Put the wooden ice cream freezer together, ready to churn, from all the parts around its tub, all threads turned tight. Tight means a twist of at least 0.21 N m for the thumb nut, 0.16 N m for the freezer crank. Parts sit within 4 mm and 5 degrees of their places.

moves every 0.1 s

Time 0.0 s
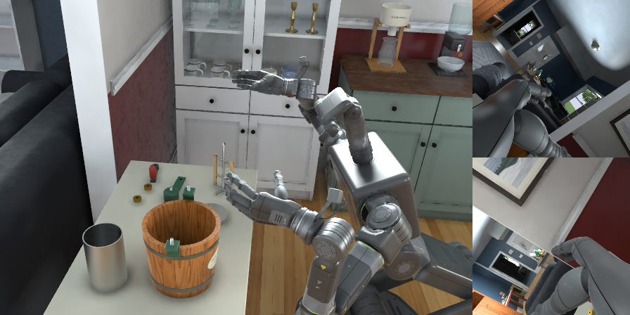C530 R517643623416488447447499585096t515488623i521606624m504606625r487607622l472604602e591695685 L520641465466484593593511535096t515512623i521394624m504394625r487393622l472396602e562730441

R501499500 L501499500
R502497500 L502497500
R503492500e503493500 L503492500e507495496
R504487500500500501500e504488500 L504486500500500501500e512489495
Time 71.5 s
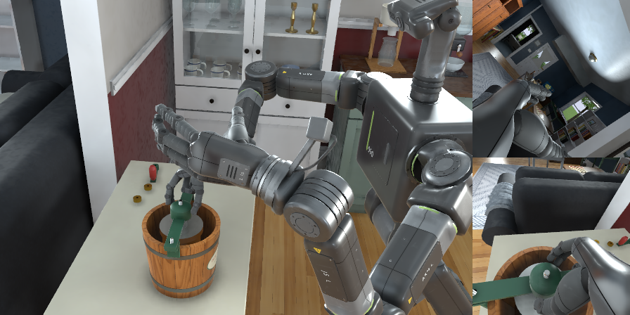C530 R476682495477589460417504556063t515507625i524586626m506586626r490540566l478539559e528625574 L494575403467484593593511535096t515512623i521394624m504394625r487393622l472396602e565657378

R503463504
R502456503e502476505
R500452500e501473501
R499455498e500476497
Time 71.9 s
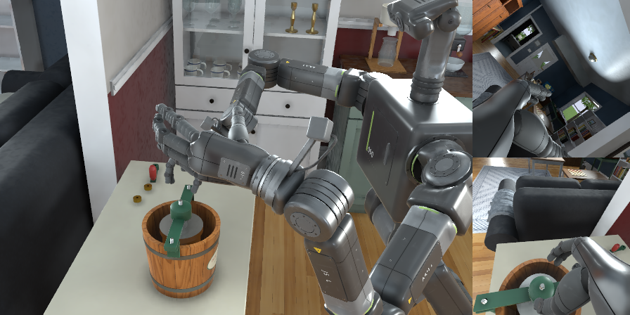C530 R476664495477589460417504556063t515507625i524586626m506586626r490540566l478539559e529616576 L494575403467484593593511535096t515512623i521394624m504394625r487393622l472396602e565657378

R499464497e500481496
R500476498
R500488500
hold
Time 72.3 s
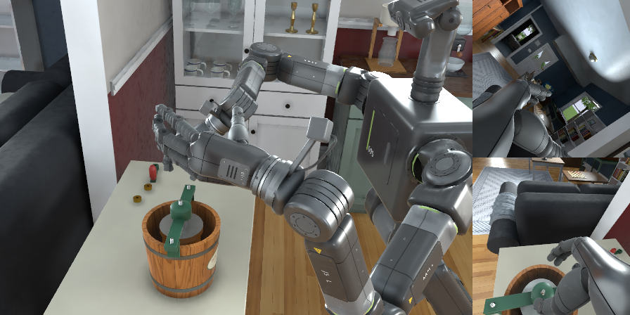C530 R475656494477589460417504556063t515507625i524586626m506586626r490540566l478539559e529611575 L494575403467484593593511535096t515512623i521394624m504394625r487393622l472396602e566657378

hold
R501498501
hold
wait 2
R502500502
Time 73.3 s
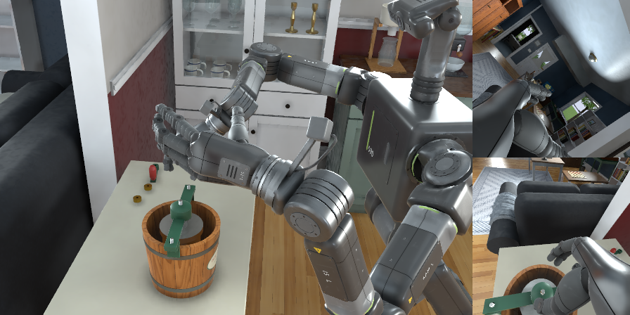C530 R476656494477589460417504556063t515507625i524586626m506586626r490540566l478539559e529611576 L494575403467484593593511535096t515512623i521394624m504394625r487393622l472396602e566657378

B501497511
B501494526
B502491541
B503489552
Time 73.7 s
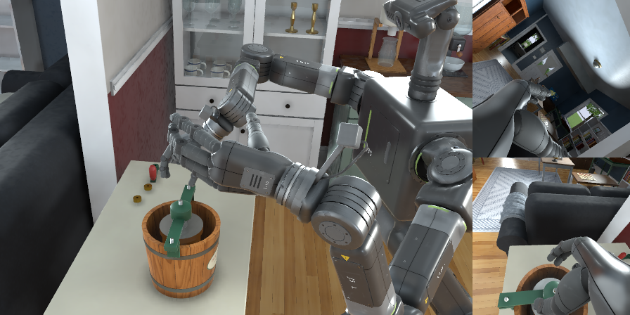C530 R475656485481589458413504548063t515507625i524586626m506586626r490540566l478539559e523611572 L501575395459484590590511543096t515512623i521394624m504394625r487393622l472396602e573657378

B504486562
B504484570
B504484572
B504485571
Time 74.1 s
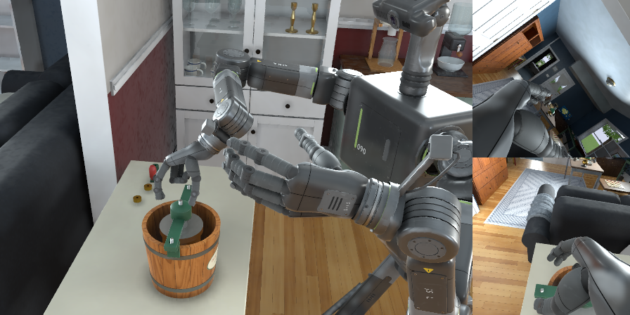C530 R476656462490589455404504529063t515507625i524586626m506586626r490540566l478539559e505611558 L521575380441484579579511561096t515512623i521394624m504394625r487393622l472396602e594657378

B504485567
B504487559
B503489548
B502492536
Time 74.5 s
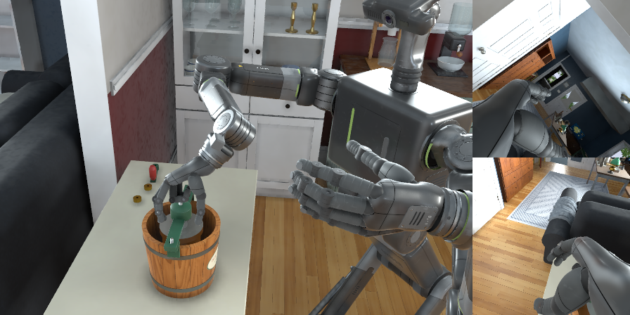C530 R480656445498589454401504513063t515507625i524586626m506586626r490540566l478539559e493611543 L538575371428484568567511573096t515512623i521394624m504394625r487393622l472396602e612657382

B501495523
hold
hold
hold
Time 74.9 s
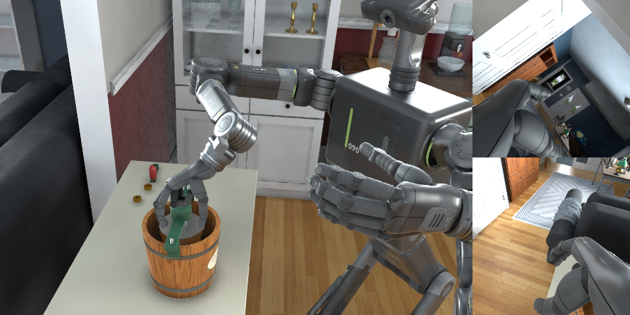C530 R482656442499589454401504510063t515507625i524586626m506586626r490540566l478539559e490611539 L541575370427484566565511575096t515512623i521394624m504394625r487393622l472396602e616657383

hold
hold
R494503512501502500500m500499500
R487507522502504500500t500504500i500496500m500495500
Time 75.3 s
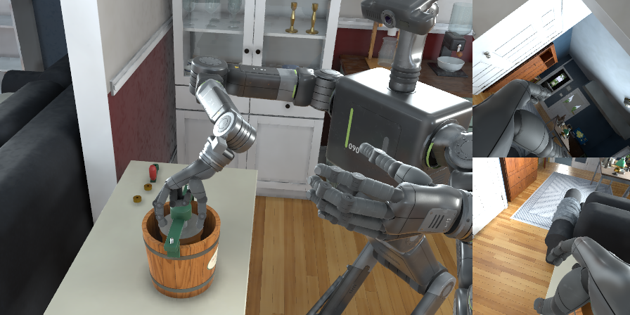C530 R480657444498589455401504512063t515507625i524586626m506585626r490540566l478539559e490611540 L541575370427484566565511575096t515512623i521394624m504394625r487393622l472396602e616657383

R478512535503507500500
R474515541503509499500t500504500i500496500m500495500e500504527
R472517545504510499500t500504500i500495500m500495500
R471516546504510499500t500504500
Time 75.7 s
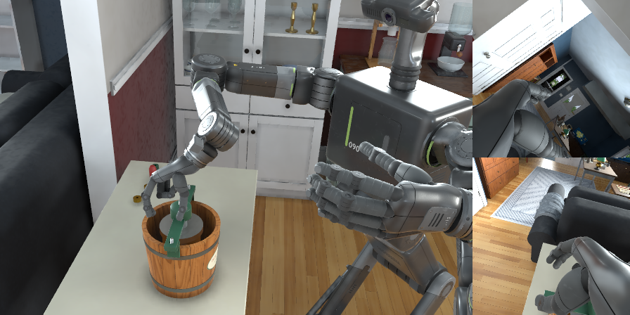C530 R468664461493591460403504524051t515513625i524580626m506578626r490540566l478539559e490613551 L541575370427484566565511575096t515512623i521394624m504394625r487393622l472396602e616656383

R471517546505510499500t500504500i500496500
R470517546504510499500m500498500e504505528
R470517546504509499500t500509499i500495499m500495499r500500498l501500499
R471516546504509499500t500501500i500499500m500500499r501500500l501500500
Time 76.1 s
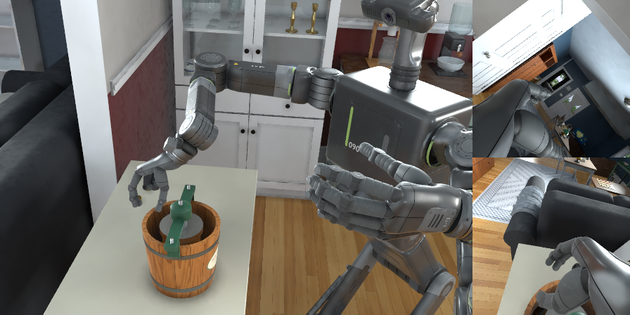C530 R455671479490594466407503537040t515519624i524575625m506574625r490540565l479539559e491616563 L541575370427484566565511575096t515512623i521394624m504394625r487393622l472396602e616656383

R474517547505510499500i500501500m500502500r500500501
R476517547504510499500r500500501
R478517549504510498500e507503522
R480517551504510498500e508502523
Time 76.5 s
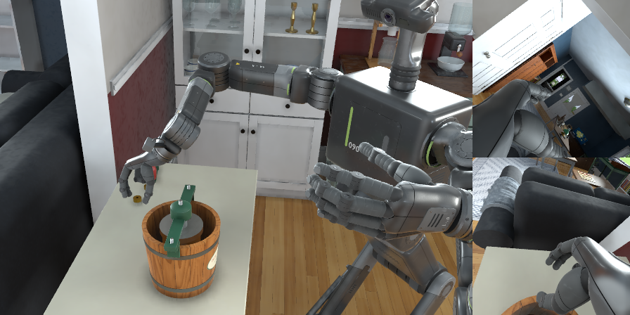C530 R445679498488596474413503550045t515517625i524577625m506577625r490540566l479539559e493619573 L541575371427484566565511575096t515512623i521394624m504394625r487393622l472396602e616657383

R484516552504510498500e509504523
R487517553504510498500e510505523
R489517552504510498500
R490517553504510498500
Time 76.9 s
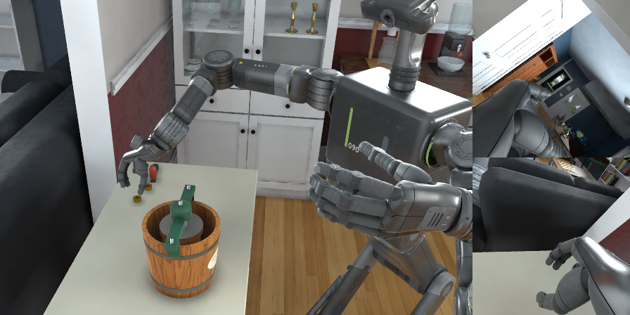C530 R438686520487597481421502562045t515516625i524577625m506577625r490540566l479539559e497620582 L541575371427484566565511575096t515512623i521394624m504394625r487393622l472396602e616657383

R491517553504510497500
R491516553503510497500
R491517553503510497500
R491517553504509498500e509501514
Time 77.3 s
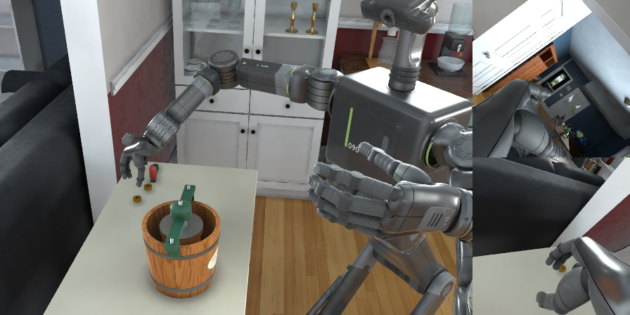C530 R433694542489599487431502572045t515516625i524577625m506577625r490540566l479539559e501623590 L541575371427484566565511575096t515512623i521394624m504394625r487393622l472396602e616657383

R491517553504509498500
R491516552503510497500
R491517553503510497500
R491520552503510497500
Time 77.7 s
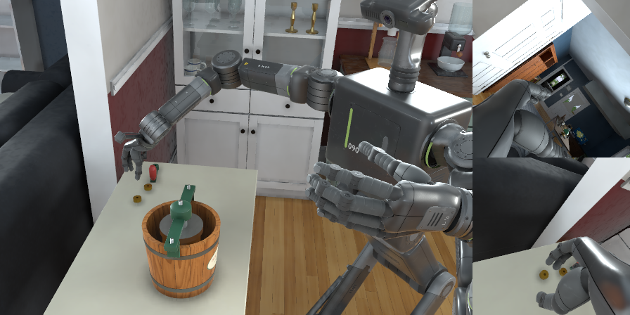C530 R429701563492599493441501581045t515516625i524577625m506577625r490540566l479539559e504624594 L541575371427484566565511575096t515512623i521394624m504394625r487393622l472396602e616657383

R492526547503511496500
R493534540503512496500
R495543529503511496500e486516477
R496548518503510496500
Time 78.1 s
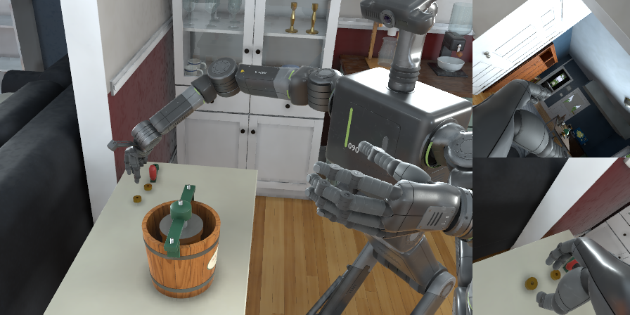C530 R425717579498600497455501589045t515516625i524577625m506577625r490540566l479539559e501629590 L541574371427484566565511575096t515512623i521394624m504394625r487393622l472396602e616657383

R498543508502509497500
R501533502502507498500
R501517500
hold
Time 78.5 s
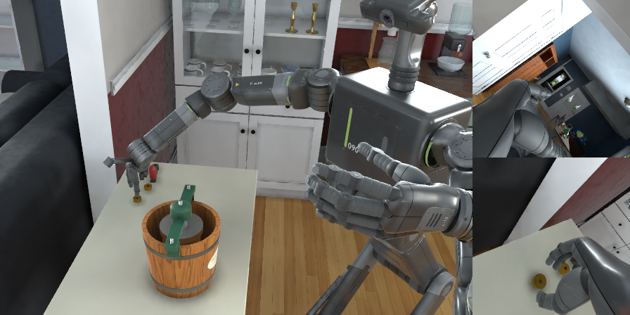C530 R425729580500600500462500593045t515516625i524577625m506577625r490540566l479539559e498638579 L541575371427484566565511575096t515512623i521394624m504394625r487393622l472396602e616657383

hold
hold
hold
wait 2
R501499498
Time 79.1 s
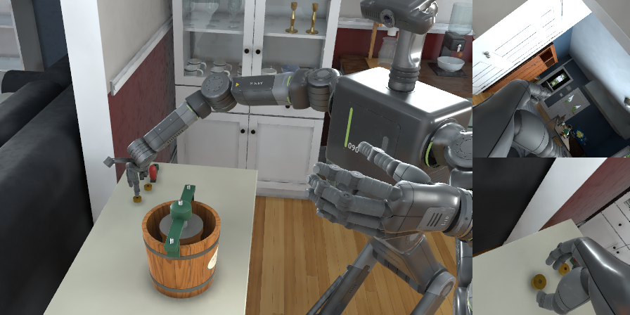C530 R425729580500600500462500592045t515516625i524577625m506577625r490540566l479539559e498638579 L541575371427484566565511575096t515512623i521394624m504394625r487393622l472396602e616657383

hold
hold
R501498500
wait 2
R502505502
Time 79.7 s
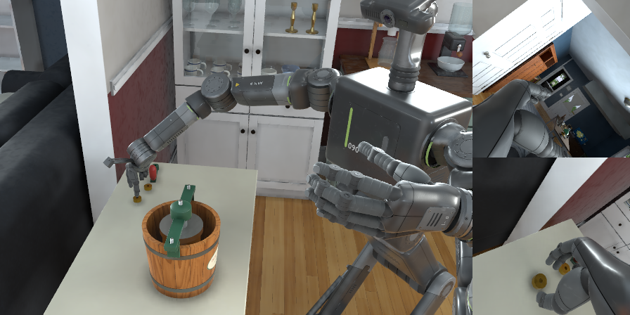C530 R425729579500600500462500592045t515516625i524577625m506577625r490540566l479539559e497638579 L541575371427484566565511575096t515512623i521394624m504394625r487393622l472396602e616657383

R503513504
R504519504
R503520504
R502517502
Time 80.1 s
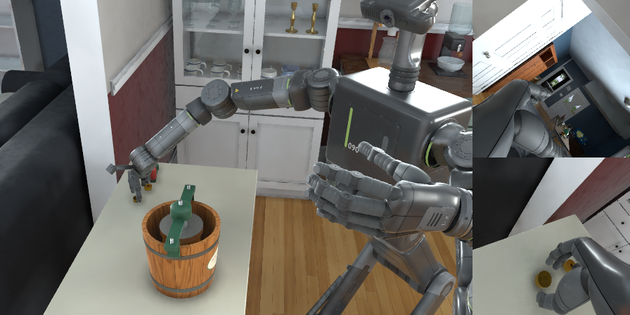C530 R426737581500600500462500592045t515516625i524577625m506577625r490540566l479539559e498642577 L541575371427484566565511575096t515512623i521394624m504394625r487393622l472396602e616657383

R501512500
R501506500
hold
hold
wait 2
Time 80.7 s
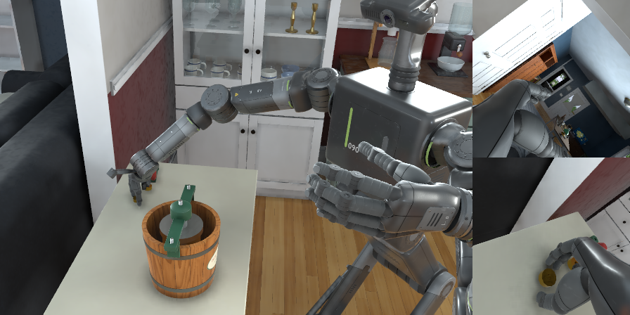C530 R426740581500600500462500592045t515516625i524577625m506577625r490540566l479539559e498645575 L541575371427484566565511575096t515512623i521394624m504394625r487393622l472396602e616657383

hold
hold
R501498501
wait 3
Rt500507500i500494500m500494500
Rt500512500i500489500m500489500
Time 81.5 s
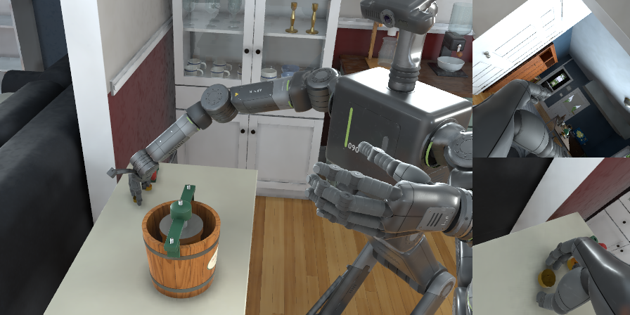C530 R426740581500600500462500592042t515518625i524575625m506576625r490540566l479539559e498645575 L541575371427484566565511575096t515512623i521394624m504394625r487393622l472396602e616657383

Rt500513500i500488500m500488500
Rt500503500i500499500m500499500
Rt500506498i500497499m500498499r500500498l500500499
Rt501510497i499495498m500496498r500500497l500500497
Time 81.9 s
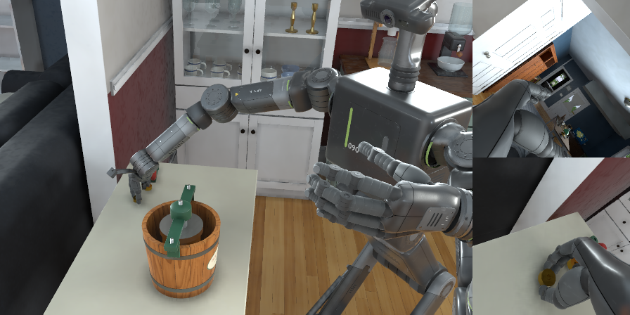C530 R426740581500600500462500592025t515527624i524568625m506568625r490540566l479539559e498645575 L541575371427484566565511575096t515512623i521394624m504394625r487393622l472396602e616657383

Rt501510497r500500497
Rt501509498i499494499m500495499r500500497l501500497
Rr500500497
Rr500500497l500501498
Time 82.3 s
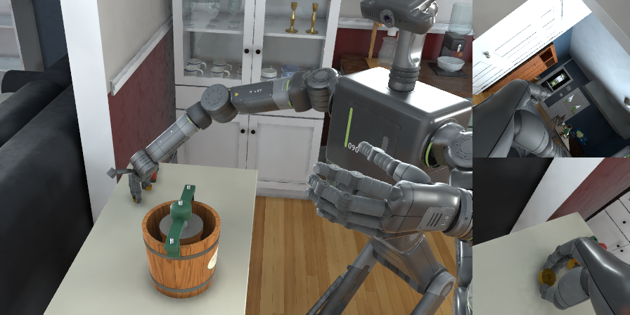C530 R426740581500600500462500592022t515529624i523567625m506566625r490540562l479539555e498645575 L541575371427484566565511575096t515512623i521394624m504394625r487393622l472396602e616657383

Rr500500497l500500498
R501497500
R501487498r500501497l500501498
R501476495500498500500e499480512
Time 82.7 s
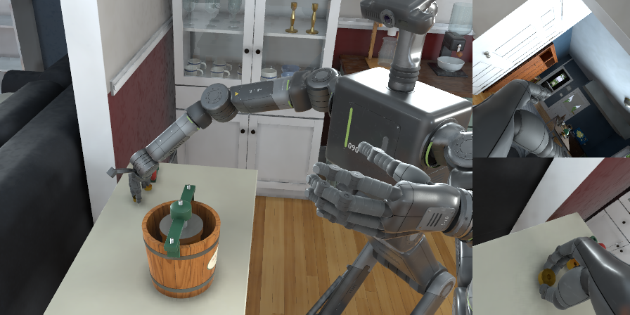C530 R426738581500600500462500592022t515529624i523566625m506566625r490540558l479540553e498644576 L541575371427484566565511575096t515512623i521394624m504394625r487393622l472396602e616657383

R503469484500486500500
R506468472500473500500r499501499l500501499
R508470463500465500500
R508473459500462500500
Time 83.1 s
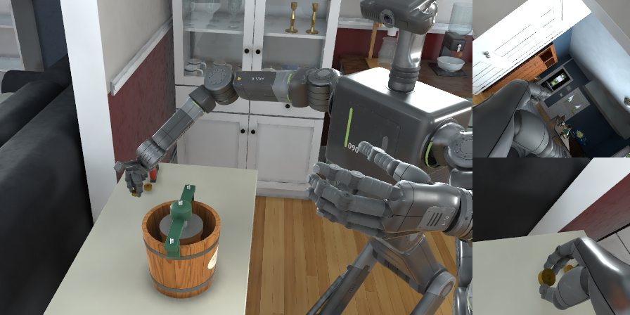C530 R428726571500600500435500576022t515529624i523566625m506566625r490542557l478542551e500633586 L541575371427484566565511575096t515512623i521394624m504394625r487393622l472396602e616657383

R508474456499461500500r500501499
R508474456499461500500
R508474457500461500500e508486514
R508474457500461500500e507487511
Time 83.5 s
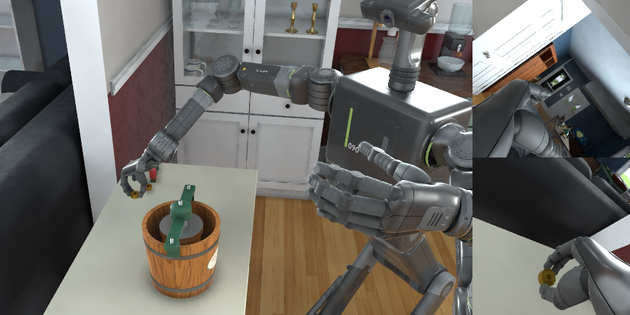C530 R431716554500600500405500531022t515529624i523566625m506566625r490542556l478542551e504627594 L541575371427484566565511575096t515512623i521394624m504394625r487393622l472396602e616657383

R509474457499462500500e506489509
R508474458499462500500
R508475458500461500500
R508474458500461500500
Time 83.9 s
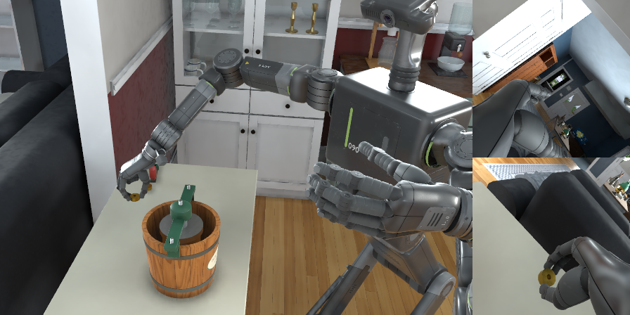C530 R435706536500600500403500477022t515529624i523566625m506566625r490542556l478542551e505623596 L541575371427484566565511575096t515512623i521394624m504394625r487393622l472396602e616657383

R508474458500462500500
R508474457500462500500
R507474457500461500500
R508474457500460500500e487494481
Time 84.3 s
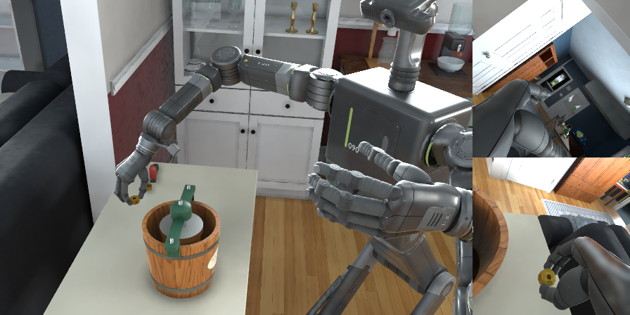C530 R439696519500600501429501430022t515529624i523566625m506566625r490542556l478542551e502621592 L541575371427484566565511575096t515512623i521394624m504394625r487393622l472396602e616657383

R510474459500461500500e485497477
R512473458499461500500e486500476
R515474460499461500500e485503473
R517475461499461500500e483502467
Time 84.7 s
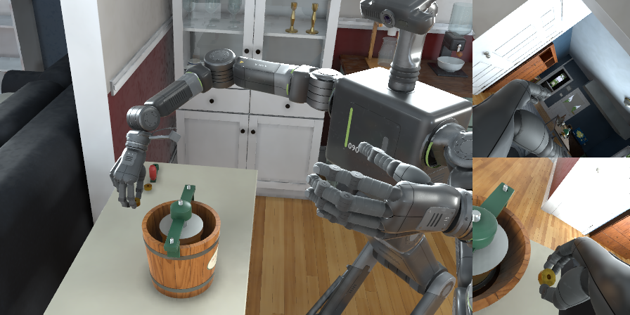C530 R443686502500600500476500403022t515529624i523566625m506566625r490542556l478542551e497620582 L541575371427484566565511575096t515512623i521394624m504394625r487393622l472396602e616657383

R520474462500461500500
R522474463500461500500
R525475464500461500500
R526476466500461500500
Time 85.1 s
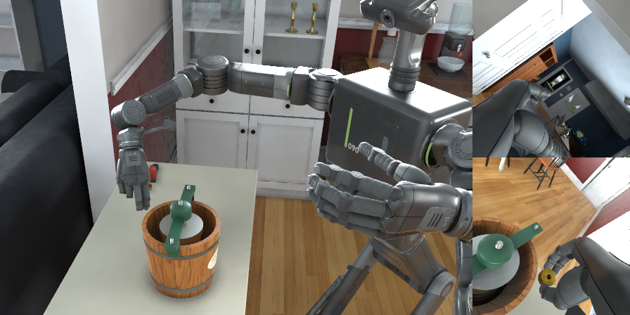C530 R452676487500600500530500405022t515529624i523566625m506566625r490542556l478542551e492620567 L541575371427484566565511575096t515512623i521394624m504394625r487393622l472396602e616657383

R528475466500461500500e490492452
R529476467500461500500e494490451
R528477468500461500500e496492446
R526481470500461500500e500494444
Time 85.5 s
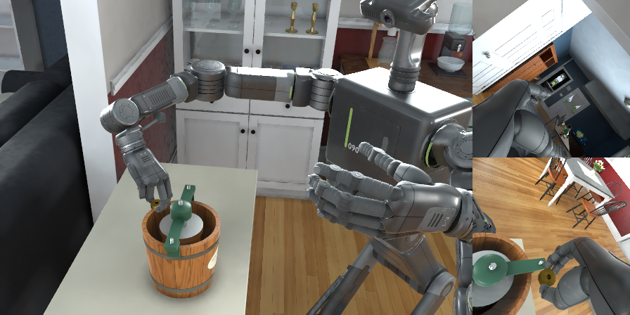C530 R463666474500600500576500435022t515529624i523566625m506566625r490542556l478542551e489617548 L541575370427484566565511575096t515512623i521394624m504394625r487393622l472396602e616657383

R523492474500461500500e503498442
R519502479500462500500e507500444
R514516486501462500500
R509525492501464500500
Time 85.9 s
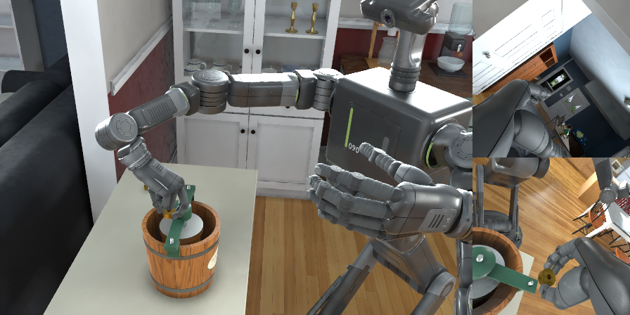C530 R471667465500600500599500483022t515529624i523566625m506566625r490542556l478542551e492617526 L541575370427484566565511575096t515512623i521394624m504394625r487393622l472396602e616657383

R505529497500473500500
R502526500499485500500t500509498m500496498r500501500
R500516502500494501500
R500506502
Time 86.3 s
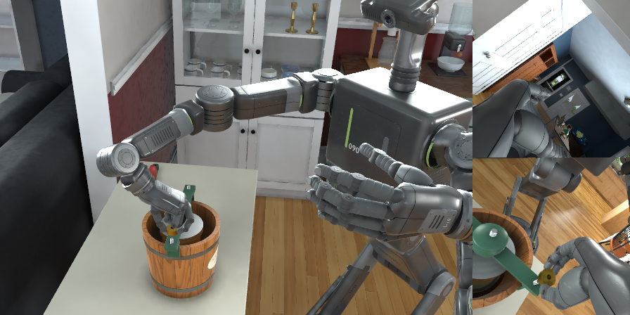C530 R473677463500600500600500510022t515529624i523566625m506565625r490543556l478542551e496623516 L541575370427484566565511575096t515512623i521394624m504394625r487393622l472396602e616657383

hold
hold
hold
R501500502
R500502502
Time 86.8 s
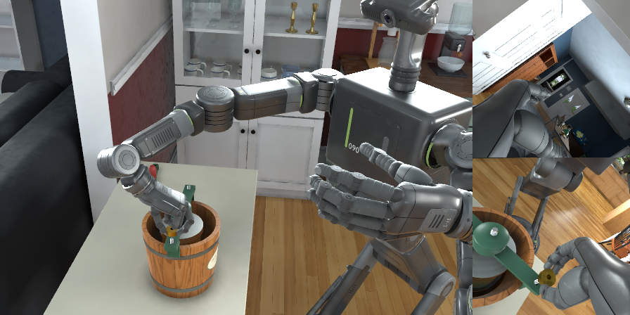C530 R472678463499600500600501510022t515529624i523566625m506565625r490543556l478542551e496623516 L541575370427484566565511575096t515512623i521394624m504394625r487393622l472396602e616657383

R500504503
R500505502
R500505502
R500505502
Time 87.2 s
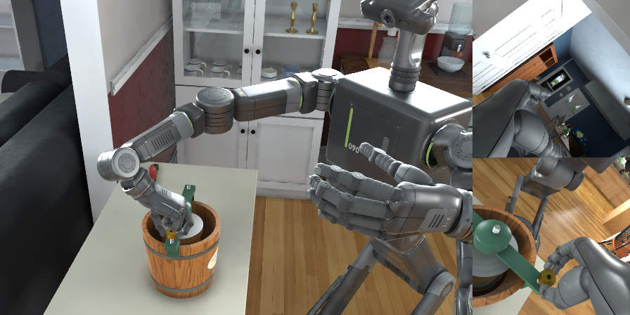C530 R472680464500600500600500510022t515529624i523566625m506565625r490543556l478542551e496624515 L541575370427484566565511575096t515512623i521394624m504394625r487393622l472396602e616657383

R500505502
R500505502
R501505502
R501504502
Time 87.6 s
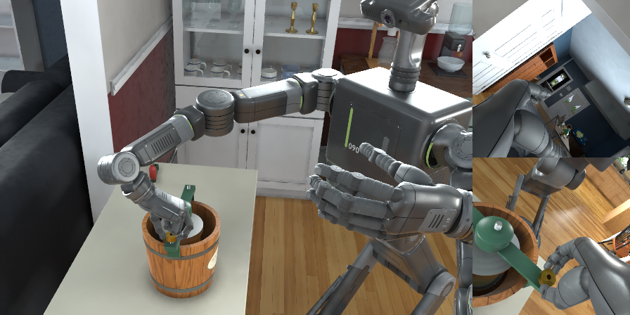C530 R472683464500600500600500510022t515529624i523566625m506565625r490543556l478542551e496625515 L541575370427484566565511575096t515512623i521394624m504394625r487393622l472396602e616657383

hold
hold
R500500502500511500500
R500500502500523500500e491499525
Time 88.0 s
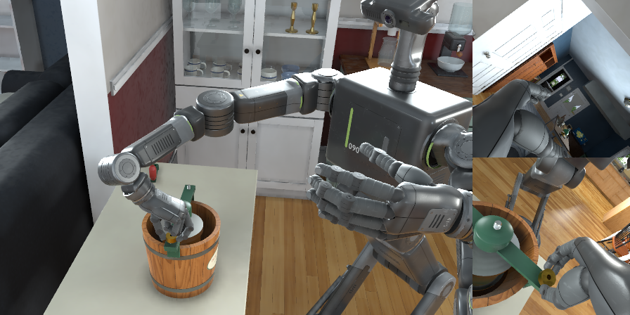C530 R472683464499600500600501505022t515528624i523566625m506565624r490543556l478542551e495626517 L541575370427484566565511575096t515512623i521394624m504394625r487393622l472396602e616657383

R500500502499536500500
R500500502499545500500
R500500502499551500500e490498562
R500500502499552500500
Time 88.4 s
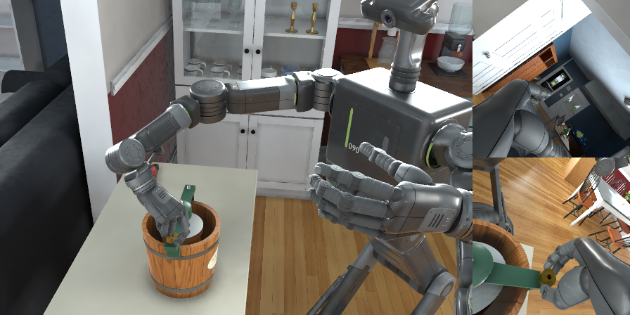C530 R472683464499600501586501449022t514529624i524566625m506566624r490543556l478542551e490625537 L541575371427484566565511575096t515512623i521394624m504394625r487393622l472396602e616657383

R500500502499552500500e498491554
R500500502499551499500
R500500502499548500500
R501499502499545500500t503509498e504480529
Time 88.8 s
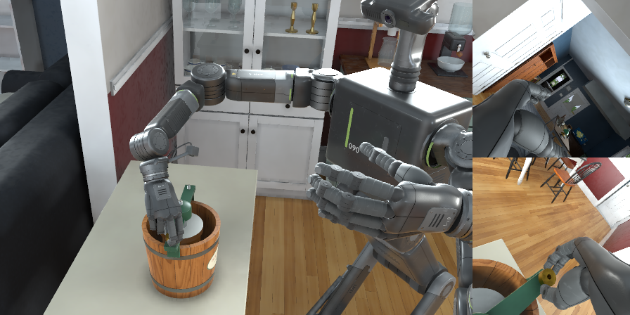C530 R472683464500600501532501405022t514529624i524566625m506566625r490543556l478542551e490621556 L541575370427484566565511575096t515512623i521394624m504394625r487393622l472396602e616657383

R501499501499541500500e503470516
R501499501499535500500
R501499501500531500500
R501500501500531499500e502481498
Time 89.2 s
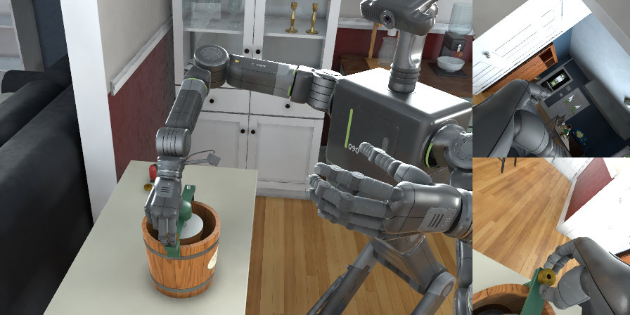C530 R472683464500600500487500401022t515529624i524566625m506566625r490543556l478542551e491609560 L541575370427484566565511575096t515512623i521394624m504394625r487393622l472396602e616657383

R502500501500531499500e500499500
R502500501500533500500e498516501 Le500499500
R501500501500536500500e497524498 Le500501500
R501499501500542500500
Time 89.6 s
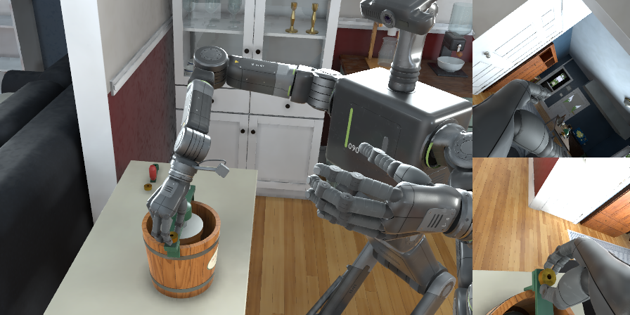C530 R473683464501600500440500420022t515529624i524566625m506566625r490543556l478542551e490613560 L541575370427484566565511575096t515512623i521394624m504394625r487393622l472396602e616657383

R501500501500548500500
R501500500501551500500
R501499500500552499500e497502457
R500499500500552499500
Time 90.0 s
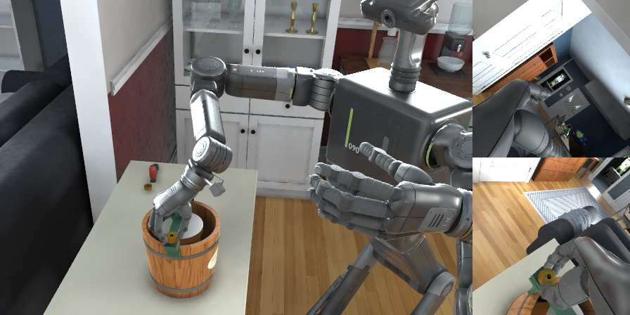C530 R473683464501600499403501476022t515529624i524566625m506566625r490543556l478542551e489615548 L541575370427484566565511575096t515512623i521394624m504394625r487393622l472396602e616657383

R500500500501552500500e502501451
R501500501501552500500e505500450
R501499501501552500500
R500499501500551499500e508507458
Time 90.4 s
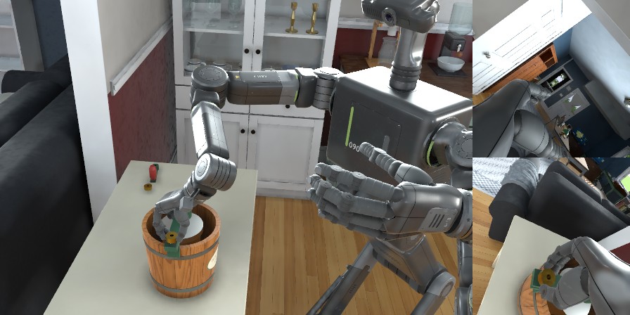C530 R473683464500600499411500546022t515528624i524566625m506565624r490543556l478542551e491616530 L541575370427484566565511575096t515512623i521394624m504394625r487393622l472396602e616656383

R501500501500550499500e510498460
R501499501500541499500e511488465
R500499501500531500500e510487472
R500499501500517500500
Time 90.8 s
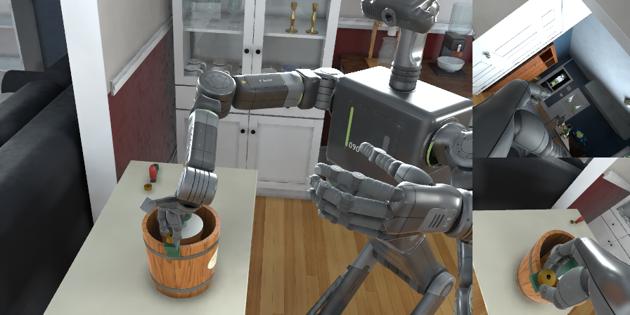C530 R473683464500600499452501588022t515528624i524566625m506565624r490543556l478542551e496613516 L541574370427484566565511575096t515512623i521394624m504394625r487393622l472396602e616656383

hold
hold
hold
hold
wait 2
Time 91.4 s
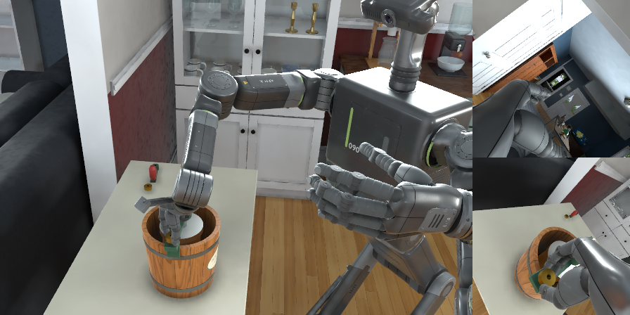C530 R473683464500600499457501590022t515528624i524566625m506565624r490543556l478542551e496613515 L541575370427484566565511575096t515512623i521394624m504394625r487393622l472396602e616657383

R500500502
Rm500497499
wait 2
Rt501507499i500496499m500498500
R499500502500498500500t500502500i500499500m500499500
R500500502500488500500t500499500i500501500m500501500
R500501502500477500500t500499500i500502500m500502500
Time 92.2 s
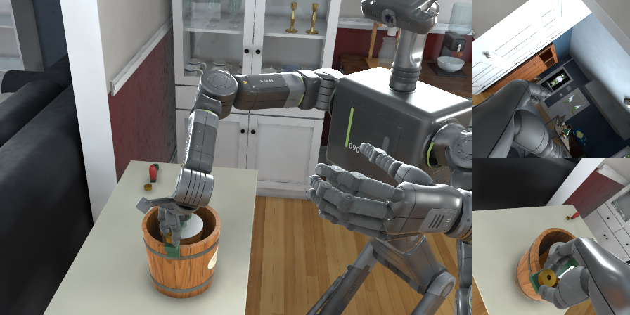C530 R473683464500600499451501587024t515527625i524567625m506566625r490543556l478542551e496613516 L541575370427484566565511575096t515512623i521394624m504394625r487393622l472396602e616657383

R500500502500463500500t500499500i500502500m500503500
R500499502500453500500t500498500i500503500m500503500e493485529
R501498502500448500500t500494500i500505500m500505500r500499502l500499501
R501499502500447500500t500494499r500498503l501498503e494487538
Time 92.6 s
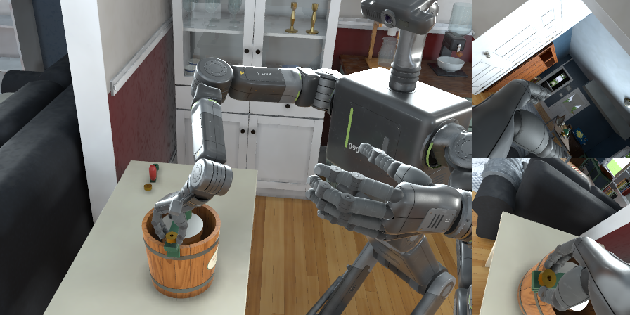C530 R472684464501600500410500544031t515524625i524570625m506570625r490543557l478541552e493608527 L541575370427484566565511575096t515512623i521394624m504394625r487393622l472396602e616657383

R501499502499446500500r500499503l500499503
R501498502499447500500t500499500r500499506l500499505e497492546
R500499502499447500500r500499505
R500499501499447501500r500499505l501499504e501498543
